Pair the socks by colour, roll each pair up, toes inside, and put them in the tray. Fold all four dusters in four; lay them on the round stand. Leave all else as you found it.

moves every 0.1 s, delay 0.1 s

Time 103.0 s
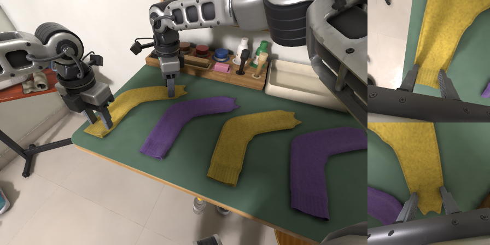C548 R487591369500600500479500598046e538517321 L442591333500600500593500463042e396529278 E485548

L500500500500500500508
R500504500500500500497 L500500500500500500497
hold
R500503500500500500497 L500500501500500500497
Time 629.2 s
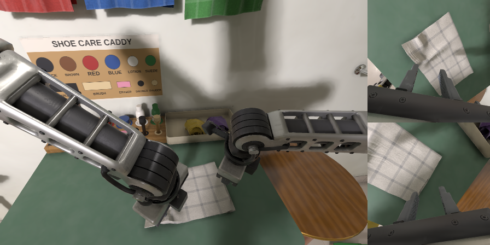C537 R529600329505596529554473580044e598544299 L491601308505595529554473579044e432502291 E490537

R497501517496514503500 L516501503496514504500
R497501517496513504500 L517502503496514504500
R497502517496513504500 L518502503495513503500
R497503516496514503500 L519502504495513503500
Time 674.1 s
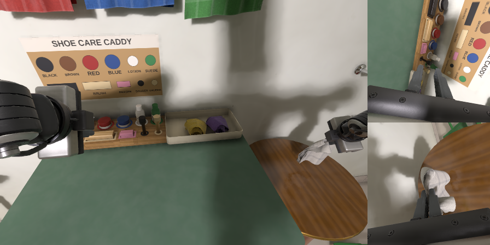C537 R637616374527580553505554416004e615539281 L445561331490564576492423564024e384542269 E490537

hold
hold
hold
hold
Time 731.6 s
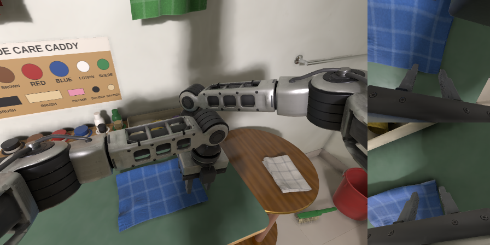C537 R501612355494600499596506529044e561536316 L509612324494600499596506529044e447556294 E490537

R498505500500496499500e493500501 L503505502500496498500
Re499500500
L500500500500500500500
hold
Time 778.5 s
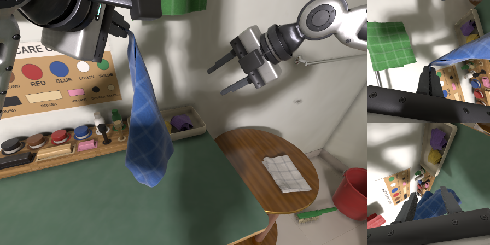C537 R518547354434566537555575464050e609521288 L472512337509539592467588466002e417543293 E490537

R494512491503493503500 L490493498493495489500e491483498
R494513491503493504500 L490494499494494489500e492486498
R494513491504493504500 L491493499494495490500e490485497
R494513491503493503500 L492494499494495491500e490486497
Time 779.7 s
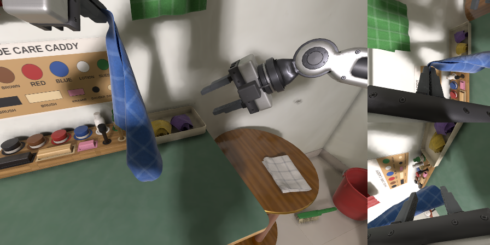C537 R514555348424557530553582479050e612527286 L465508336509550586494587450002e411533291 E490537

hold
hold
hold
hold
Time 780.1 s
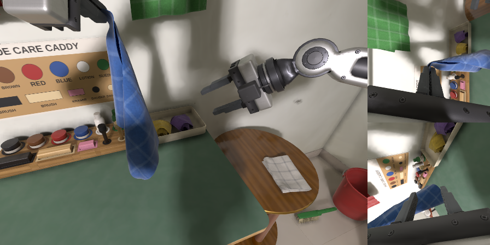C537 R514555348424557530553582479050e612527286 L465508336509550586494587450002e411533291 E490537

hold
hold
hold
hold
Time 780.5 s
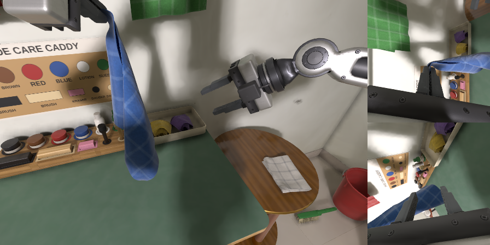C537 R514555348424557530553582479050e612527286 L465508336509550586494587450002e411533291 E490537

hold
hold
hold
hold
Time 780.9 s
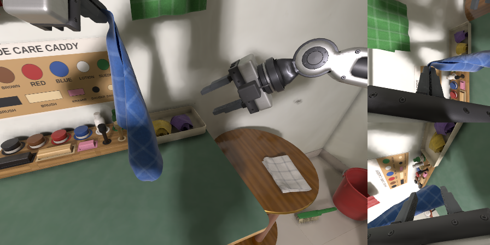C537 R514555348424557530553582479050e612527286 L465508336509550586494587450002e411533291 E490537

hold
hold
hold
hold
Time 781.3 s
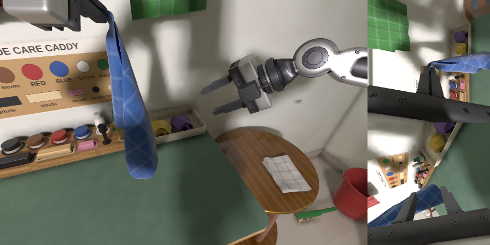C537 R514555348424557530553582479050e612527286 L465508336509550586494587450002e411533291 E490537

hold
hold
hold
hold
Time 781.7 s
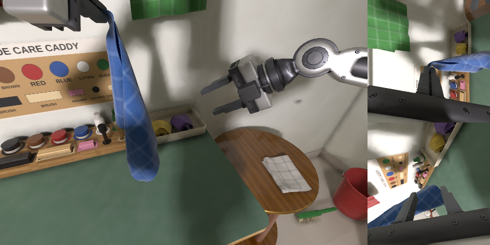C537 R514555348424557530553582479050e612527286 L465508336509550586494587450002e411533291 E490537

hold
hold
hold
hold
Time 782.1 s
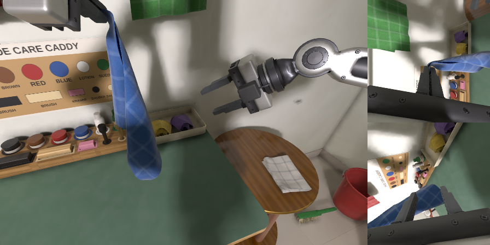C537 R514555348424557530553582479050e612527286 L465508336509550586494587450002e411533291 E490537

hold
hold
hold
hold
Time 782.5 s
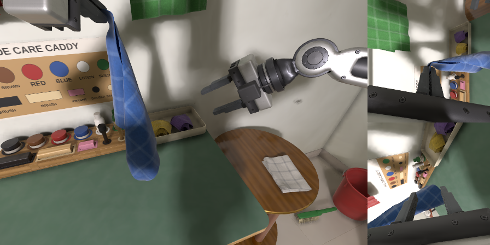C537 R514555348424557530553582479050e612527286 L465508336509550586494587450002e411533291 E490537

hold
hold
hold
hold
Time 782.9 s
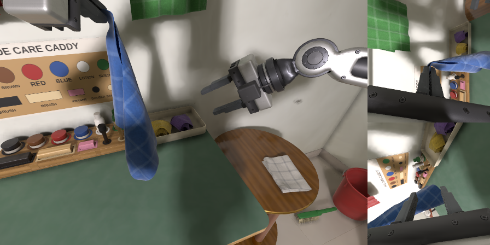C537 R514555348424557530553582479050e612527286 L465508336509550586494587450002e411533291 E490537

hold
hold
hold
hold
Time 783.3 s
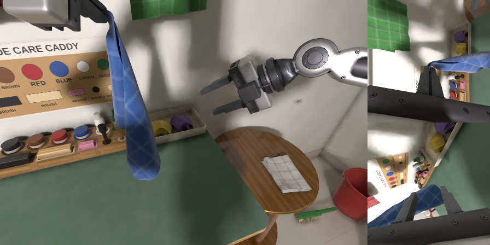C537 R514555348424557530553582479050e612527286 L465508336509550586494587450002e411533291 E490537

hold
hold
hold
hold
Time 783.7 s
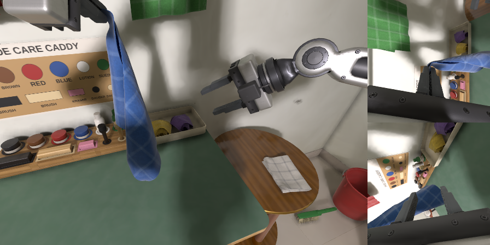C537 R514555348424557530553582479050e612527286 L465508336509550586494587450002e411533291 E490537

hold
hold
hold
hold
hold
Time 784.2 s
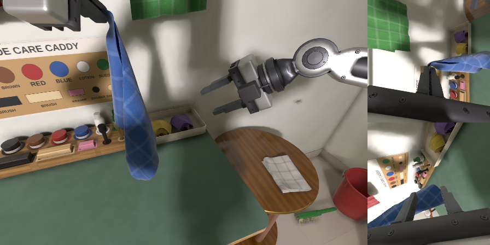C537 R514555348424557530553582479050e612527286 L465508336509550586494587450002e411533291 E490537

hold
hold
hold
hold
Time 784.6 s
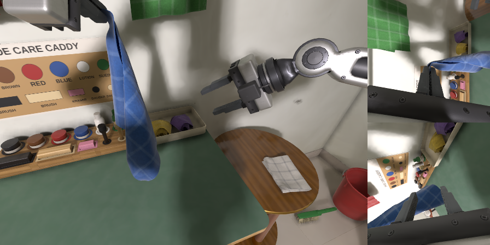C537 R514555348424557530553582479050e612527286 L465508336509550586494587450002e411533291 E490537

hold
hold
hold
hold
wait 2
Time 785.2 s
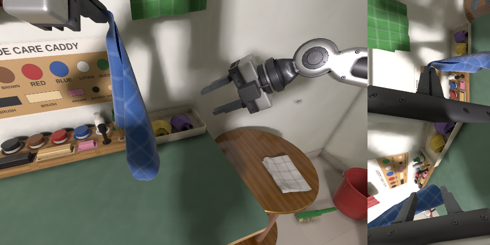C537 R514555348424557530553582479050e612527286 L465508336509550586494587450002e411533291 E490537

hold
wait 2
L500500500498500496500e497500499
L500501500496499493500
L500502500494499490500e495497498
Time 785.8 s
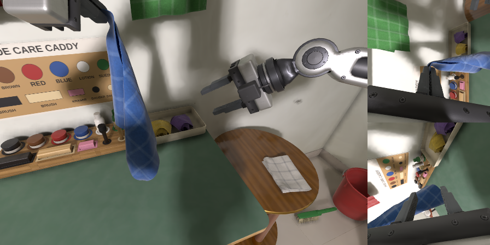C537 R514555348424557530553582479050e612527286 L465508336511551586496586449002e410533291 E490537

L501503499493499487500e492496496
L500503499492498485500e490496495
Re500500500 L501503499491498484500e490498495
R500500500 L501503500491499483500e490500495
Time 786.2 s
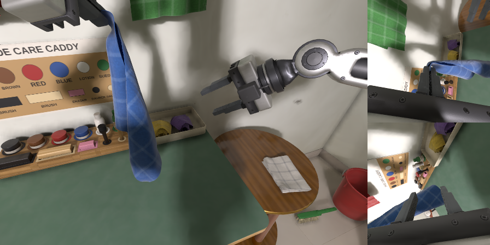C537 R514556348424557530553582479050e612527286 L465510336520558579515578440002e407533289 E490537

L501502500491499483500e490501495
L501502499491498484500e489500494
L501502499491498484500e488500493
L501502499491498484500e489502493
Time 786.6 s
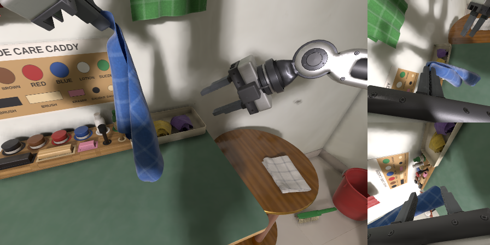C537 R514556348424557530553582479050e612527286 L466511336531561573532565431002e403533287 E490537

L501502500492499484500
L501502500492499484500
L501502500491498484500
L501501499491498485500
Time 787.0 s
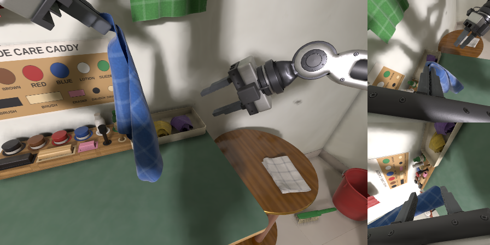C537 R514556348424557530553582479050e612527286 L466512336545561565547546425002e400536285 E490537

L501501499492499486500
L501500500494499489500
L501500500496499492500
L501500500498499495500
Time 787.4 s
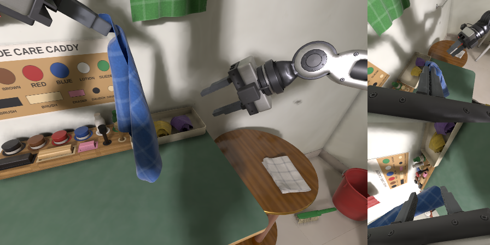C537 R514556348424557530553582479050e612527286 L467512335555558559556526422002e400540285 E490537

hold
L500500500500500500500
hold
hold
hold
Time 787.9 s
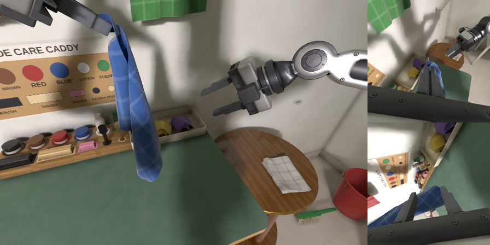C537 R514556348424557530553582479050e612527286 L467513335557557559558522422002e400542285 E490537

hold
hold
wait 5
L499500500500501503500
L497499500500503506500
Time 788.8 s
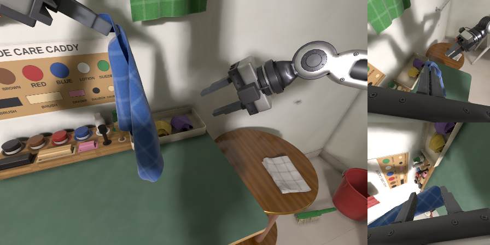C537 R514556348424557530553582479050e612527286 L467513335557557559558523422002e400541285 E490537

L496498501501505509500
L495498502502506511500
L495498501502507513500
L494498501501507514500
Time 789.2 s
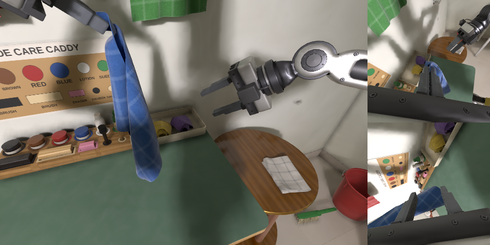C537 R514556348424557530553582479050e612527286 L465512336554563556549531419002e401537285 E490537

L494498502501507515500e498478498
L494498502502507515500e496476496
L493498501502507514500e496477495
L494498501502508514500e497477495
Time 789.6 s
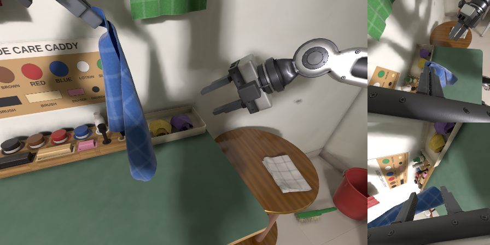C537 R514555348424557530553582479050e612527286 L463510337544573552532542415002e401527285 E490537

L493499502502508514500e499481496
L493498501502507514500e501482497
L493499501502507514500e499482495
L494499501502507514500e499480494
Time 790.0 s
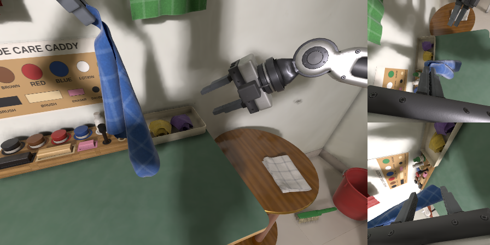C537 R514555348424557530553582479050e612527286 L460509337534580550513549414002e400519283 E490537

L493499502502507514500e500480494
L493499502502507514500e500481493
L493499501501507514500e502482494
L494499501501508514500e503485496
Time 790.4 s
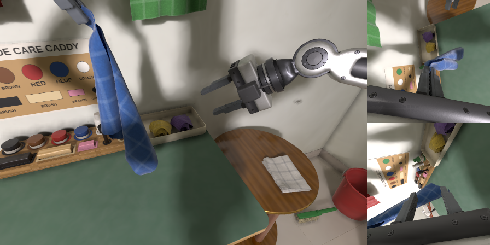C537 R514556348424557530553582479050e612527286 L456509338520585549490552415002e400509280 E490537

L494500502502508514500e503486496
L493501502502507514500e502486494
L493500501502507514500e502488495
L494499501502507514500e502488495
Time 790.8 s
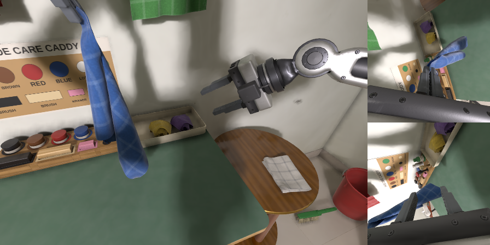C537 R514555348424557530553582479050e612527286 L454509339509586550472550418002e401504278 E490537

L494500502502507515500e502487494
L493500502502508515500e503490496
L493500501502508514500e502494498
L494501501501507514500e502495498
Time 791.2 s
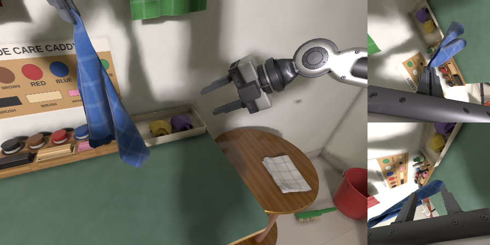C537 R514555348424557530553582479050e612527286 L451509339496585552453544424002e402499276 E490537

L494501502501507514500e502491496
L494500502502507514500e501489493
L493500501502507514500e500492494
L493501501502508514500e500496496
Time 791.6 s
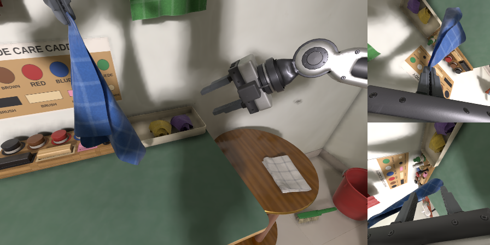C537 R514556348424557530553582479050e612527286 L448509340484582555436534431002e402496274 E490537

L493501502502508514500
L493500502502507515500
L494501501501507515500
L495501501501507514500
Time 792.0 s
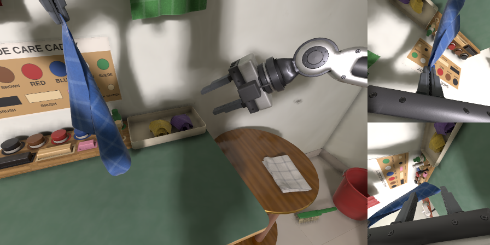C537 R514555348424557530553582479050e612527286 L445509341473575560423521440002e402494273 E490537

L495501501502507513500
L495501501502507512500
L496501501501505510500
L497501501501504508500
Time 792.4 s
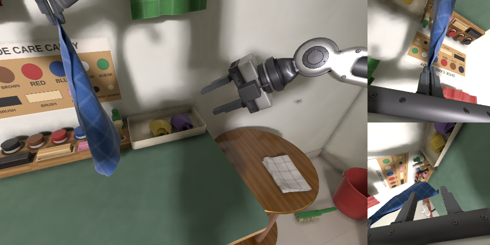C537 R514555348424557530553582479050e612527286 L443510341465567566414504450002e401494272 E490537

hold
hold
hold
hold
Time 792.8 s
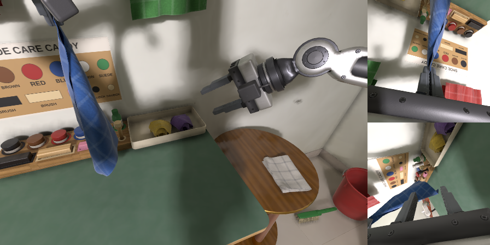C537 R514555348424557530553582479050e612527286 L442510342463564567412500452002e401494272 E490537

hold
hold
hold
hold
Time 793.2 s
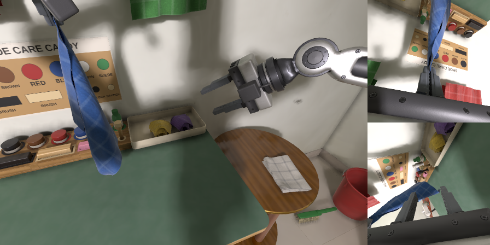C537 R514555348424557530553582479050e612527286 L442510342463564567412500452002e401494272 E490537

hold
hold
hold
hold
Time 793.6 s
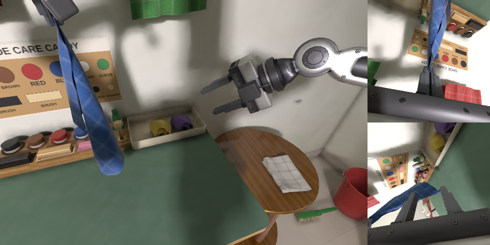C537 R514555348424557530553582479050e612527286 L442510342463564567412500452002e401494272 E490537

hold
hold
hold
hold
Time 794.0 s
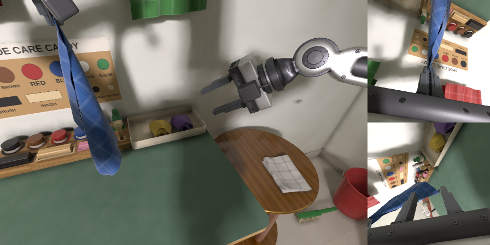C537 R514555348424557530553582479050e612527286 L442510342463564567412500452002e401494272 E490537

hold
hold
hold
hold
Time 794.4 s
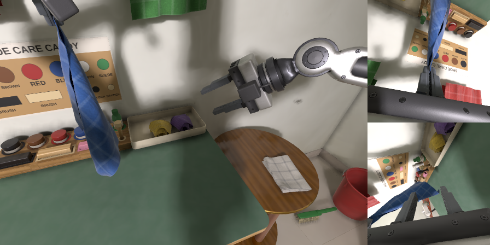C537 R514555348424557530553582479050e612527286 L442510342463564567412500452002e401494272 E490537

hold
hold
hold
hold
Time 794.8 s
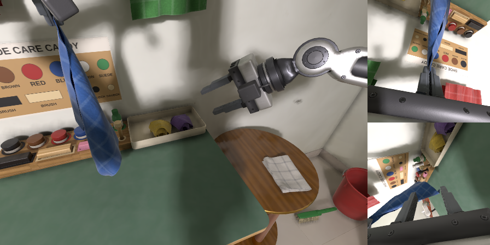C537 R514555348424557530553582479050e612527286 L442510342463564567412500452002e401494272 E490537

hold
hold
hold
hold
R498500497498502502484
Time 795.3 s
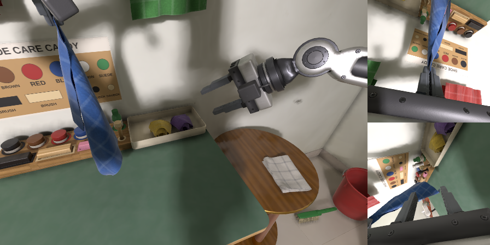C537 R514555348424557530553582479050e612527286 L442510342463564567412500452002e401494272 E490537

R496500494497504505500
R494501491495506508500
R492501488493508510500
R489501488492509512500
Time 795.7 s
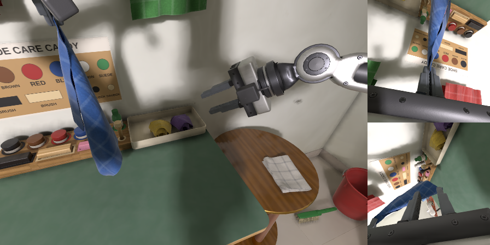C537 R512555345421553532546584473034e613528284 L442510342463564567412500452002e401494272 E490537

R487501488492509512500
R487502488492510512500
R487501488493510512500
R485501488492509512500
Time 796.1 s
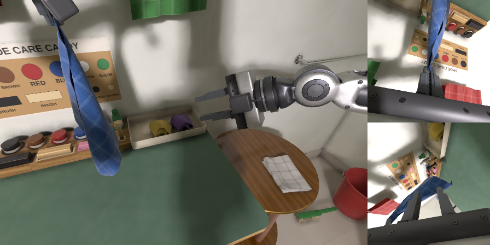C537 R507556340418543538526587458034e614529283 L442510342463564567412500452002e401494272 E490537

R484502489492508512500
R484502489492509512500
R484501490492510513500
R483501491492510513500
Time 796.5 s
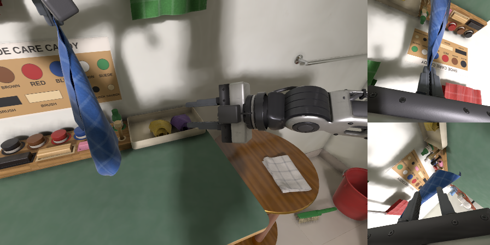C537 R499557334417531545501583445034e613537285 L442510342463564567412500452002e401494272 E490537

R482501491492510513500
R481501491492510513500
R481501490492510513500
R482502490492510512500
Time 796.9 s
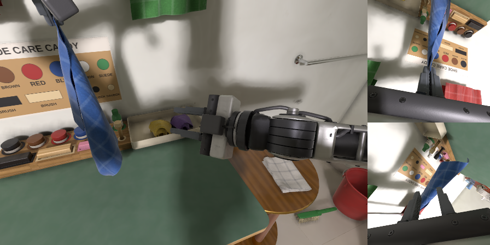C537 R492557331418522553480575437034e608549288 L442510342463564567412500452002e401494272 E490537

R481502491492510512500
R479502491492509513500
R478502491492509513500
R477503492492510512500
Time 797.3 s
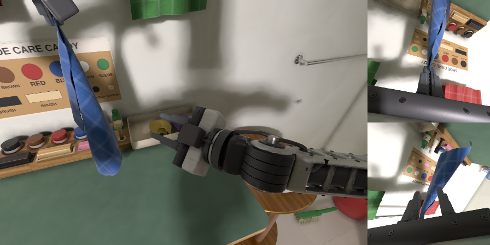C537 R484558327423514562457561434034e597565292 L442510342463564567412500452002e401494272 E490537

R476503493492510512500
R474503494492509512500
R473503494492509512500
R472504495492509512500
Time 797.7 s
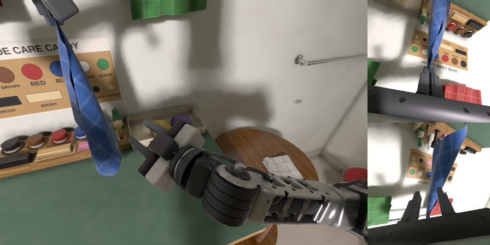C537 R472559324432508573436541435034e572585291 L442510342463564567412500452002e401494272 E490537

R470504496492509512500
R469504496493510512500e451518485
R469504496493510512500
R469504497492509512500
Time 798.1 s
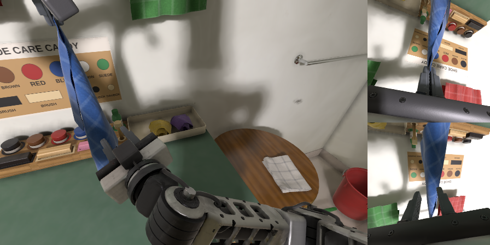C537 R460561322441505580422523441034e556593286 L442510342463564567412500452002e401494272 E490537

R470504498493508511500
R476503498494506509500
R482503498496505506500
R491501499498503503500 L500500500
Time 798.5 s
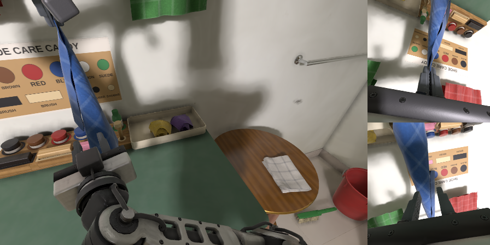C537 R448563321450505586414504450034e538596278 L442511342463564567412500452002e401494272 E490537

R497500499
R500500500
hold
hold
hold
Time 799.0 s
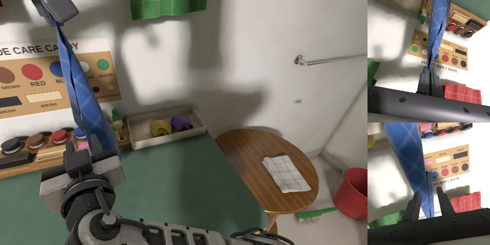C537 R445563321452505588412500452034e534596277 L442511342463564567412500452002e401494272 E490537

hold
R498503502499499500510
R495506504498499499500
R493509506497498499500
R490511508497498498500e498496506
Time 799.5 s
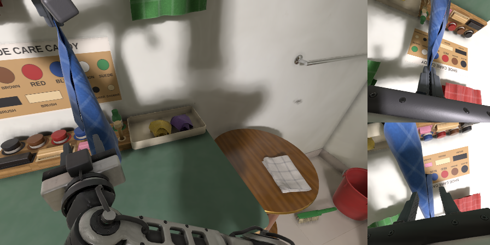C537 R444565322451508587413500451044e534596277 L442511342463564567412500452002e401494272 E490537

R489513510496497497500
R488512510495497497500
R488512510495497498500
R488511511496497498500
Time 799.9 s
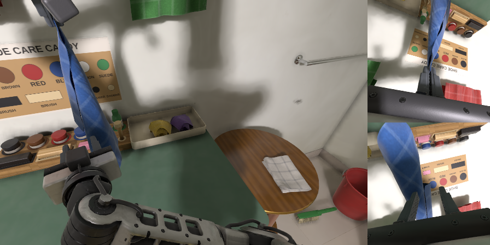C537 R439571327448516584415500447044e532594279 L442511342463564567412500452002e401494272 E490537

R488509512497498498500
R488508512
R488507513
R488506514
